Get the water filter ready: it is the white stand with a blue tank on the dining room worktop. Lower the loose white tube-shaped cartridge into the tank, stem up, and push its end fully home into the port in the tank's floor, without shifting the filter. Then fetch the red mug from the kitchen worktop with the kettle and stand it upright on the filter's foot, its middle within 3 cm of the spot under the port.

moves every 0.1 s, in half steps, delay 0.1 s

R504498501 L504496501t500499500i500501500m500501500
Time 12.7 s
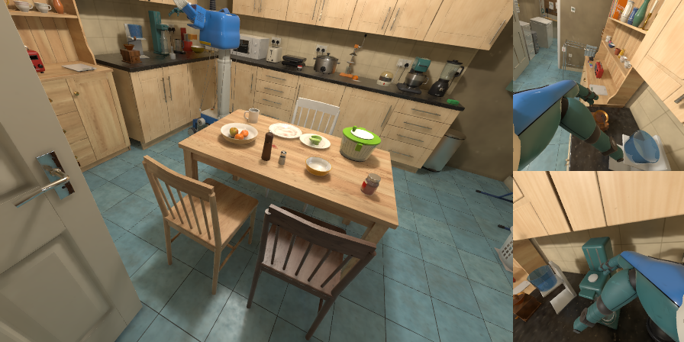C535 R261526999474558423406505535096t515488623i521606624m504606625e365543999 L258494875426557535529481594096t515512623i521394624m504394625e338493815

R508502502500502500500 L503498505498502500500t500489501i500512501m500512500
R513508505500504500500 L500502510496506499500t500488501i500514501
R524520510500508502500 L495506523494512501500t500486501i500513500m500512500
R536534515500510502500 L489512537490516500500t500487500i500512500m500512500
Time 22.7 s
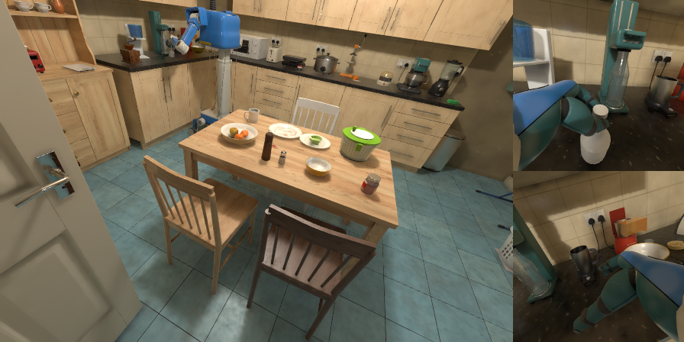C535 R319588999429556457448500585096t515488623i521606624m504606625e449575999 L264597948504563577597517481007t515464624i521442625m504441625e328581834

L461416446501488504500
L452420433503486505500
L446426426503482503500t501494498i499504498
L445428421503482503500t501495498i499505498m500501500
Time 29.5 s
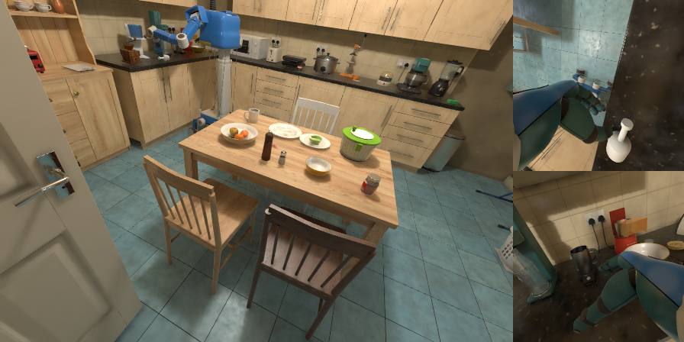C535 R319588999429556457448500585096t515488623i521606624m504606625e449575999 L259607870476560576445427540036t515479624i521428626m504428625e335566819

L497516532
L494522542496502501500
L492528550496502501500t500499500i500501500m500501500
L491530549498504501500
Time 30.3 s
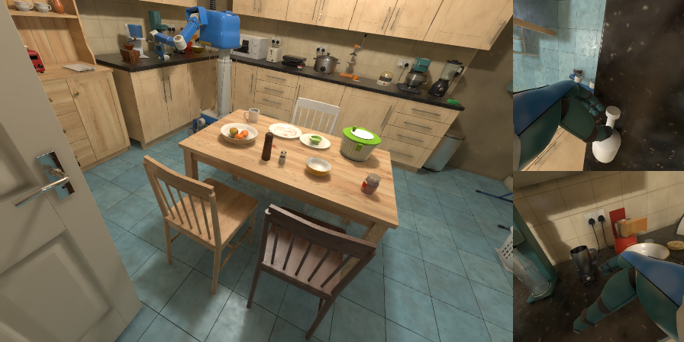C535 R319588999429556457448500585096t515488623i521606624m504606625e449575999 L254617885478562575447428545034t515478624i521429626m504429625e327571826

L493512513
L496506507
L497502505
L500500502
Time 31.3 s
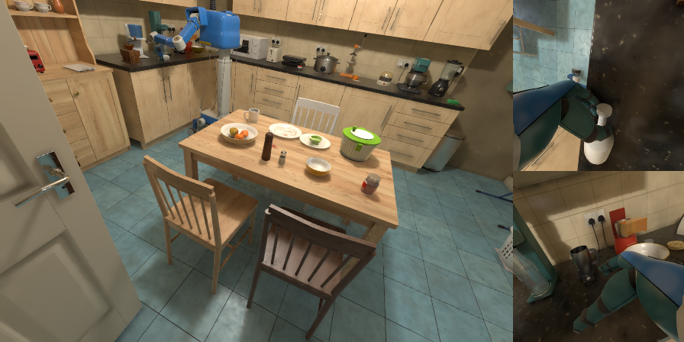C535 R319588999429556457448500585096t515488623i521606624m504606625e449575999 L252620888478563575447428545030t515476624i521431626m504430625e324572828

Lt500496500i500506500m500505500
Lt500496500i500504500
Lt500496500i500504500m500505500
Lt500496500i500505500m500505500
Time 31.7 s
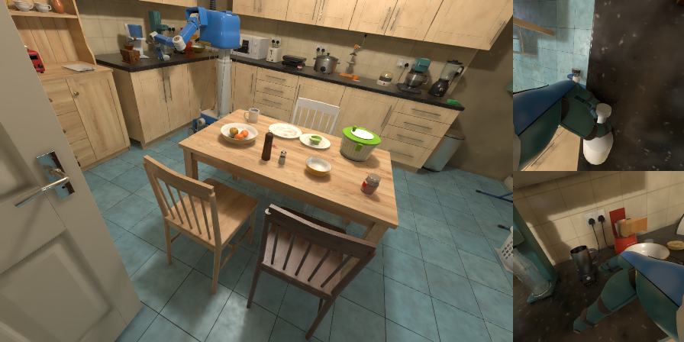C535 R319588999429556457448500585096t515488623i521606624m504606625e449575999 L252620888478563575447428545020t515471624i521437625m504435625e324573829

Lt500496500m500505500
Lt500496500i500505500m500505500
Lt500501500i501500500m500505500
Lm500505500
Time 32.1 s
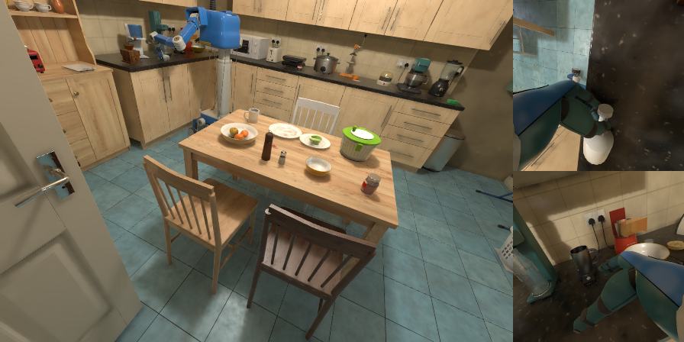C535 R319588999429556457448500585096t515488623i521606624m504606625e449575999 L252620888478563575447428545013t515469625i521440626m504442625e324573829

Lm500505500
Lt500494499i499504499m500500499
Lt501489497i499507498m500500498
Lt500491498i499505499m500500499
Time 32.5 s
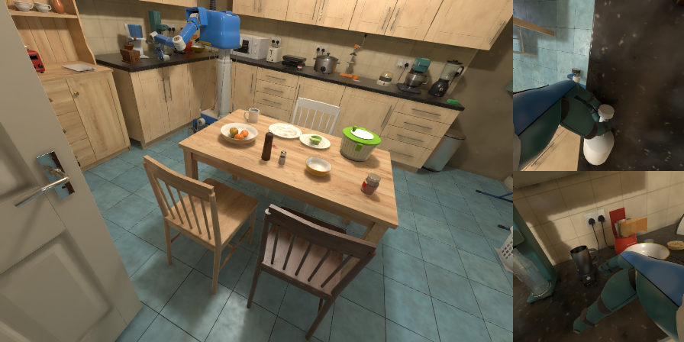C535 R319588999429556457448500585096t515488623i521606624m504606625e449575999 L252620888478563575447428545012t515469625i521441625m504444625e324573829

Lt501492498i500506498m500502499
Lt501491498i500507498
Lt501490498
hold
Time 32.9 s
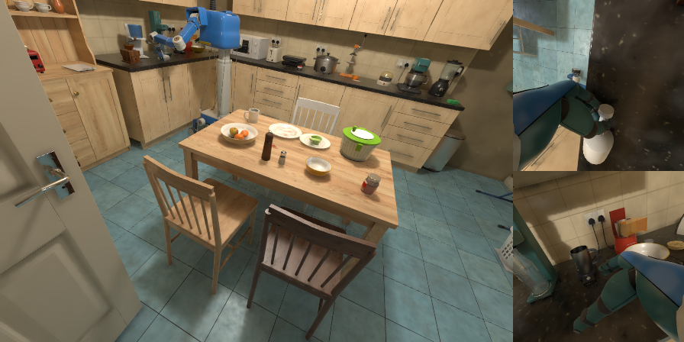C535 R319588999429556457448500585096t515488623i521606624m504606625e449575999 L252620888478563575447428545011t515468624i521441626m504444625e324573829

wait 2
L500494500500504502500
L497492503498508508500
L492488508498512516500
L489484512497518522500
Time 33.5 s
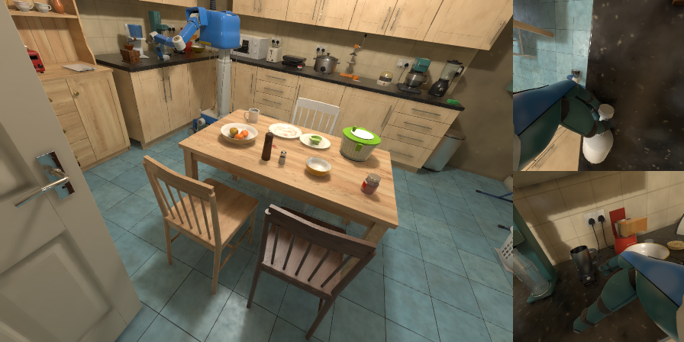C535 R319588999429556457448500585096t515488623i521606624m504606625e449575999 L252620889478562575450427546010t515468625i521441626m504443625e324572829

L487480513496522528500e499498498
L484478515495526530500e499498498
L485478519495526532500
L485478519495526532500
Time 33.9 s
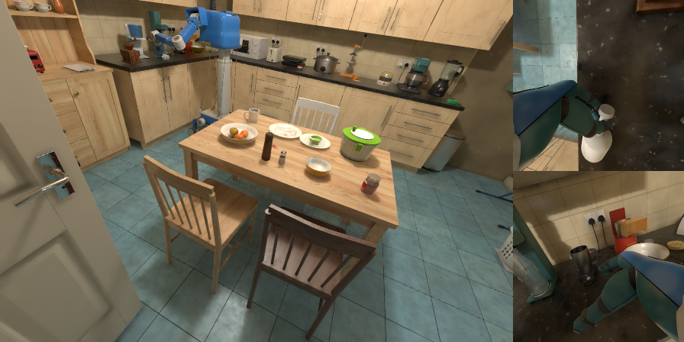C535 R319588999429556457448500585096t515488623i521606624m504606625e449575999 L249617891479561576470421554010t515468625i521441626m504443625e324572828

L489478520494526534500
L489478520494526534500
L493478521495526532500
L493478521495526532500
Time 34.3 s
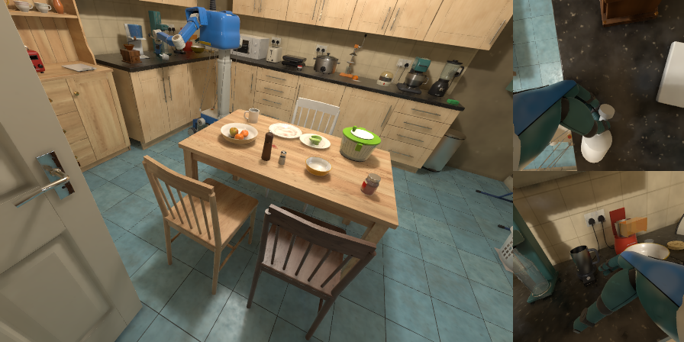C535 R319588999429556457448500585096t515488623i521606624m504606625e449575999 L246613895480560578498421561010t515468625i521441626m504443625e324570826

L495480521497528532500
L497480522497528532500
L501480521495526532500
L503480521494526534500
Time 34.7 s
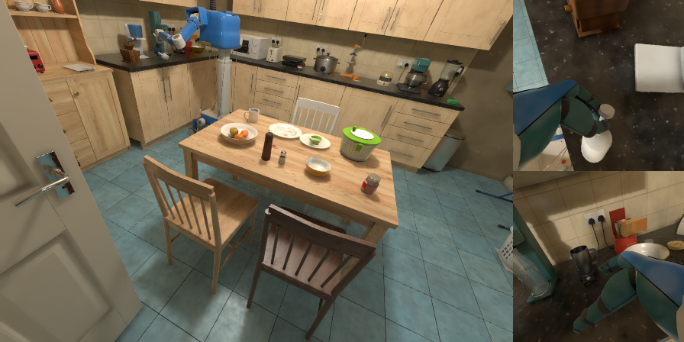C535 R319588999429556457448500585096t515488623i521606624m504606625e449575999 L244610900482558579527426561010t515468625i521441626m504443625e325569825

L503482521494526534500
L505484522495528532500e517502496
L507484522495528532500
L510484521497526532500
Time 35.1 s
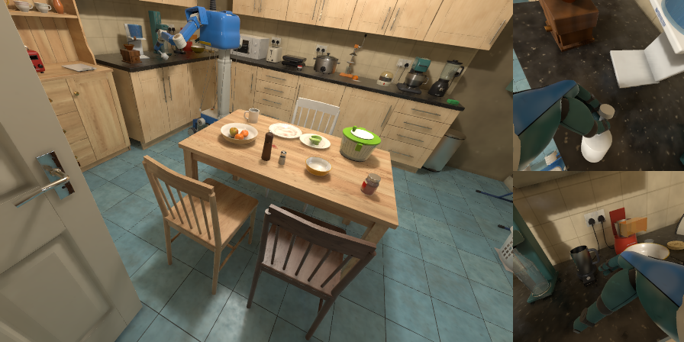C535 R319588999429556457448500585096t515488623i521606624m504606625e449575999 L245606904484558580554437557010t515468625i521441626m504443625e327568824

L511486521497526532500
L514486520495526532500
L514488520495526532500
L516490520495528532500
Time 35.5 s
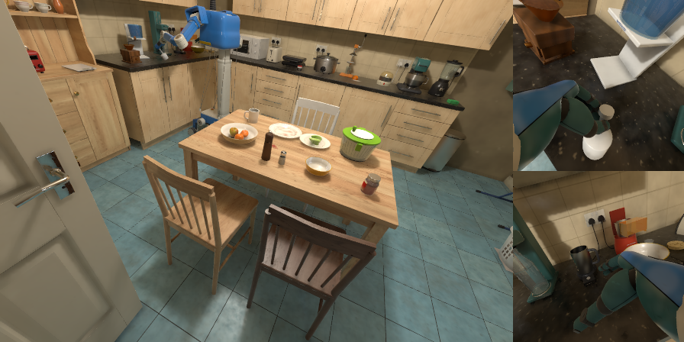C535 R319588999429556457448500585096t515488623i521606624m504606625e449575999 L246604909486558580575454547010t514468625i521442626m504443625e331568822

L518490519497528532500
L519492517497528532500t502488496i499508497
L521492515497526532500t502490497i499507497
L521494515495526532500t502489496i499508497
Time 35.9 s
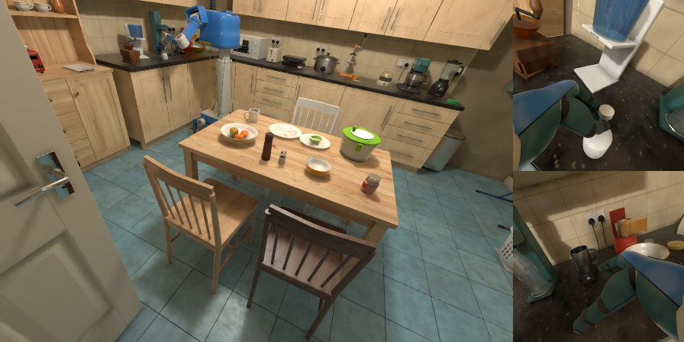C535 R319588999429556457448500585096t515488623i521606624m504606625e449575999 L249603913488558581591474532010t514467625i521442626m504443625e335567820

L523496516495526532500t503487496i499509497m500503499e525510500
L522500513495526532500e530518505
L522500511495524530500m501504499e530518505
L519498508496522526500e520510501
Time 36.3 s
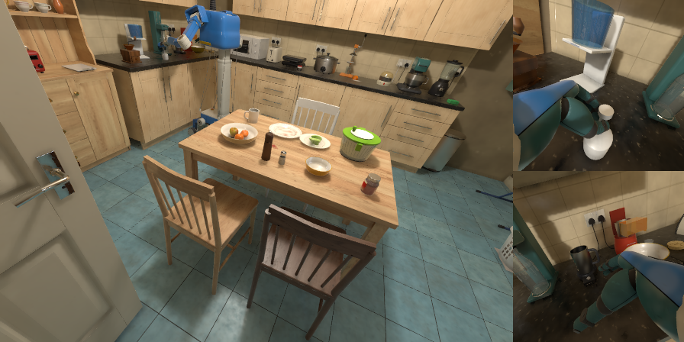C535 R319588999429556457448500585096t515488623i521606624m504606625e449575999 L253603916490559580599496515010t514467624i521442625m504443625e339568820

L515498508498516518500e512506501
L509498504499510512500e506502499
Le504500501
L504498499500502502500
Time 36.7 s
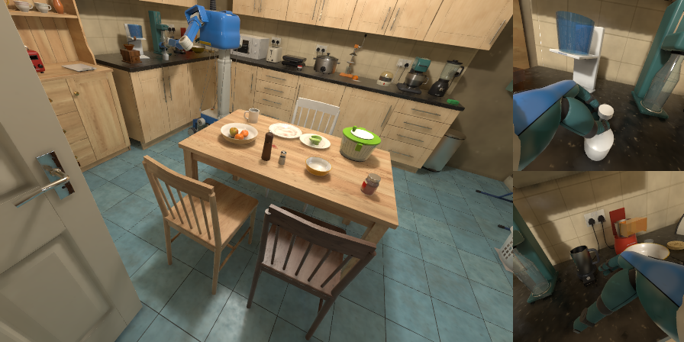C535 R319588999429556457448500585096t515488623i521606624m504606625e449575999 L256603917491560580599510504010t515468624i521442625m505443625e342570820

hold
hold
hold
L500498500499498498500
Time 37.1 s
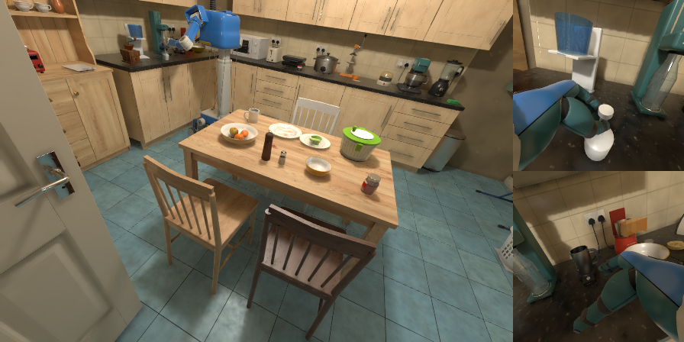C535 R319588999429556457448500585096t515488623i521606624m504606625e449575999 L256603917491560580599511503010t515468624i521442625m505443625e343570820

L500500502495496495500
L499502504494496492500
L499502504494496492500t502490497i500507498m500502499
Lt501497499i500502499m500501499
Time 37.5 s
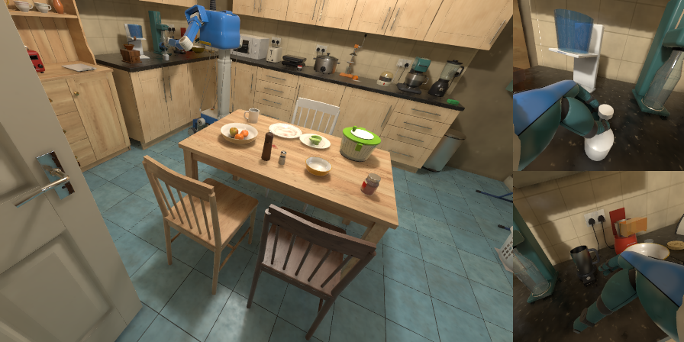C535 R319588999429556457448500585096t515488623i521606624m504606625e449575999 L256604918492562578600508505010t515468624i521442625m505443625e342571821

Lt500501500i500499500m500499500
Lt500503500i500497500m500497500
Lt500505500i500495500m500495500
Li500494500m500492500
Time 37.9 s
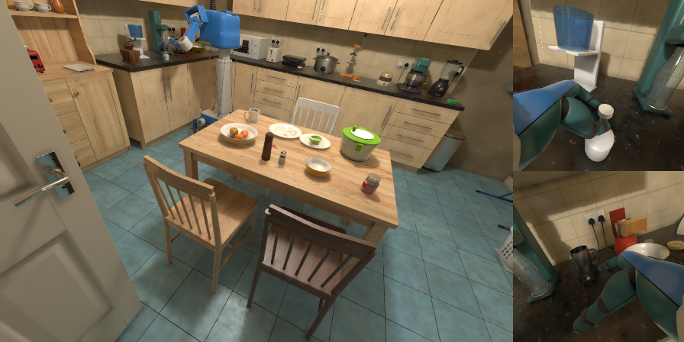C535 R319588999429556457448500585096t515488623i521606624m504606625e449575999 L256604918492564577600506505013t515469624i521440626m505442625e341571822

Lt500501500i500496500m500494500
Li500499500m500497500
hold
hold
L501498502499496506500t500499500e523530518
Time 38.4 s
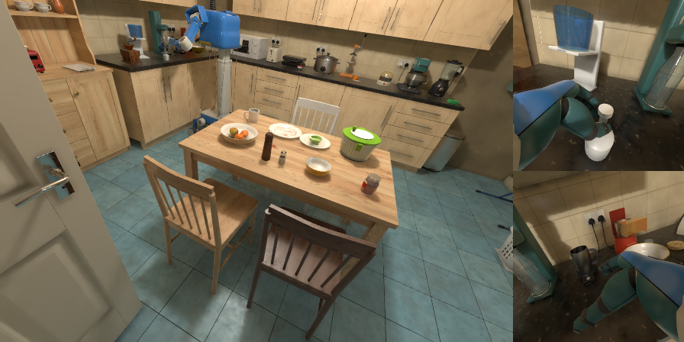C535 R319588999429556457448500585096t515488623i521606624m504606625e449575999 L256604918492564577600506505022t515472624i521435626m504435625e341571822

L503498505499494514500e542550532
L504498507498492516500
L503498505498492516500e546548540
L503498503500494510500
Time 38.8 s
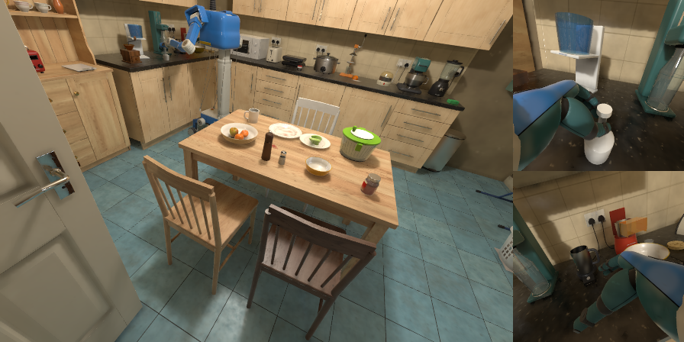C535 R319588999429556457448500585096t515488623i521606624m504606625e449575999 L255604919485564576599513509021t515471624i521435626m504435625e347578826

L502498500
hold
Lt500495500i500506500m500505500
hold
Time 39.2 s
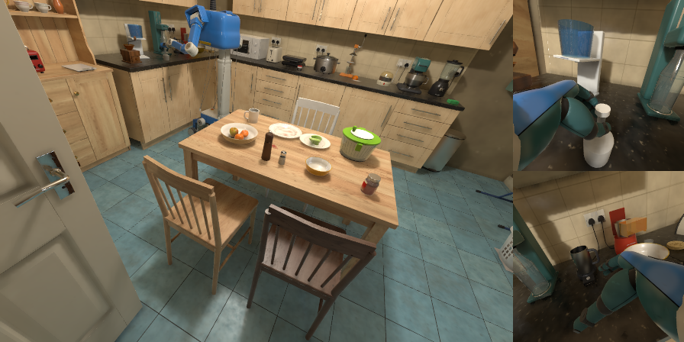C535 R319588999429556457448500585096t515488623i521606624m504606625e449575999 L255604919480563575598517511021t515471624i521435626m504435625e351582830

Lt500495500i500506500m500505500
Lt500501500i500501500m500505500
Lm500505500
Lm500505500
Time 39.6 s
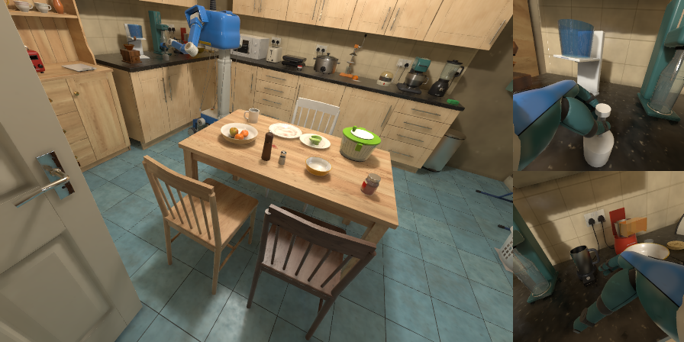C535 R319588999429556457448500585096t515488623i521606624m504606625e449575999 L255604919480563575598517511014t515469625i521439626m504441625e351582830

Lt500495499i500504499m500500499
Lt501489498i500507498m500501499
Lt501485496i499509497m500502498
Lt501485495i499509497m500504498
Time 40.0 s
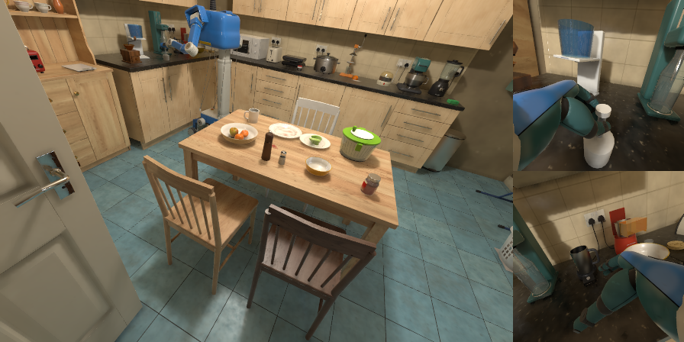C535 R319588999429556457448500585096t515488623i521606624m504606625e449575999 L255604919480563575598517511012t515469625i521441626m504443625e351582830

Lm500505498
hold
hold
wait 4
L500486498
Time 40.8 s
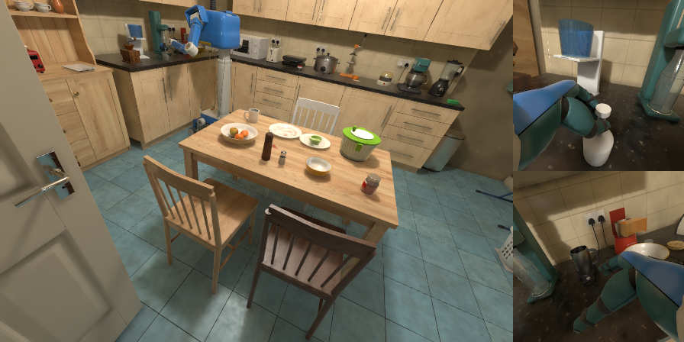C535 R319588999429556457448500585096t515488623i521606624m504606625e449575999 L255604919480563575598517511010t515468624i521443625m504443625e351582830

L500472498e501502502
L497448497500500502500e502508509
L494428492e499512514
L483408484501498502500
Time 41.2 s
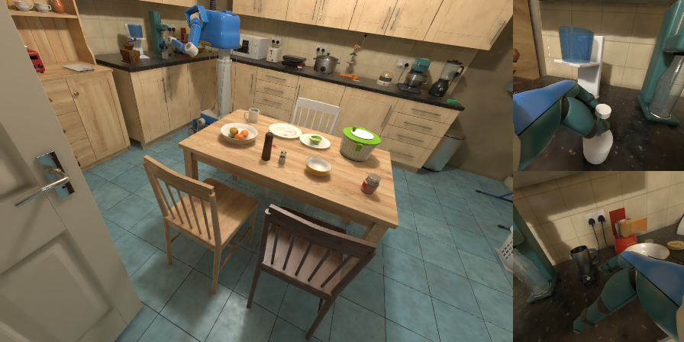C535 R319588999429556457448500585096t515488623i521606624m504606625e449575999 L255598919480563575598518511009t515468624i521444625m504443625e351583831

L471400473501496504500
L457398463503494505500
L447402455503494507500
L442404449504494507500
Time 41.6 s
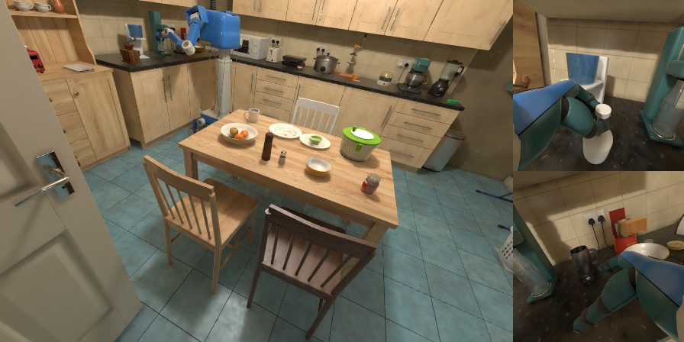C535 R319588999429556457448500585096t515488623i521606624m504606625e449575999 L248579913476562575597520514009t515468624i521444625m504443625e345580828

L438404449504494507500
L440406449504492507500e453462483
L440406449504492507500e454462487
L442404451504492507500e451460489
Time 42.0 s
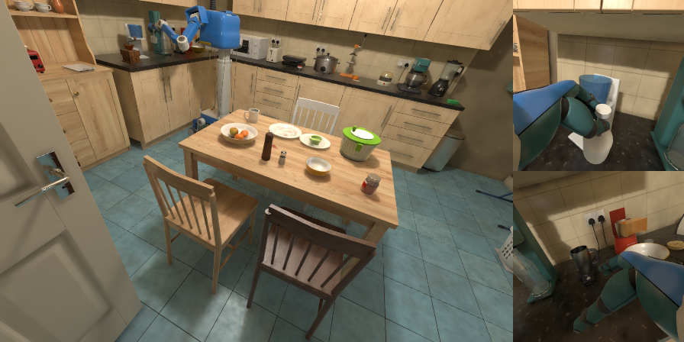C535 R319588999429556457448500585096t515488623i521606624m504606625e449575999 L235561903470558576595524519009t515468624i521444625m504443625e335571823

L444402458503494507500
L450400470503494507500t500485496i500506498
L453396481
L463404493
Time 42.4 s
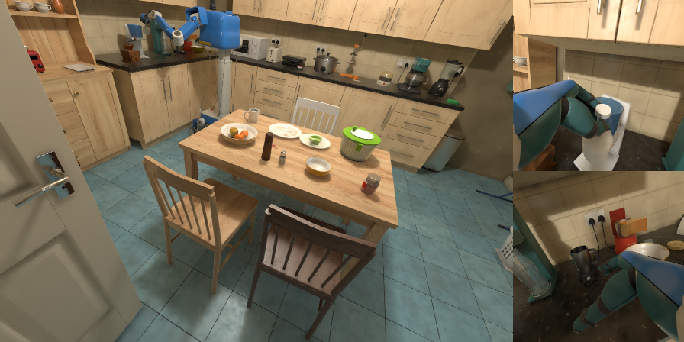C535 R319588999429556457448500585096t515488623i521606624m504606625e449575999 L224541895465556576593527523009t514468624i521444625m504443625e325562821

L473414502500498502500
L484438507
L492458506
L500478502
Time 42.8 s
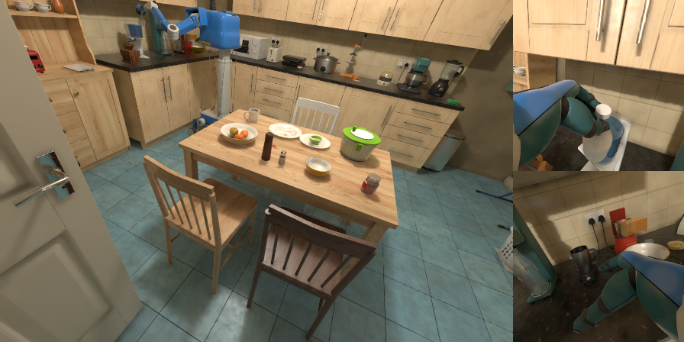C535 R319588999429556457448500585096t515488623i521606624m504606625e449575999 L218527895464556575593527524009t514468625i521444625m504443625e315552821

hold
hold
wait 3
L503496503
hold
